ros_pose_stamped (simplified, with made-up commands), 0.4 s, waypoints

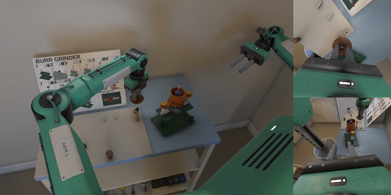R 665 -347 304, -31 82 -47, 93 36 1, 36. L 698 100 162, 1 0 -100, 64 -77 0, 22. Base. Camera 26 197 841, 69 -15 -71, -18 -98 3
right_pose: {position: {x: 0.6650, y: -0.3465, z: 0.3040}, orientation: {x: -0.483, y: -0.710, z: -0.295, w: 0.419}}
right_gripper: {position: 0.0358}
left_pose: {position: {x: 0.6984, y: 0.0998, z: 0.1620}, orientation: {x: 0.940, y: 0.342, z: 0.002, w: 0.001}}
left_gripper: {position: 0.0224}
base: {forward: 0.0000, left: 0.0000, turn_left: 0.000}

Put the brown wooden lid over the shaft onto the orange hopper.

right_pose: {position: {x: 0.6651, y: -0.3466, z: 0.3038}, orientation: {x: -0.484, y: -0.710, z: -0.295, w: 0.419}}
left_pose: {position: {x: 0.6594, y: -0.0203, z: 0.2682}, orientation: {x: 0.940, y: 0.342, z: 0.001, w: 0.001}}
left_gripper: {position: 0.0003}
base: {forward: -0.0001, left: 0.0000, turn_left: 0.000}
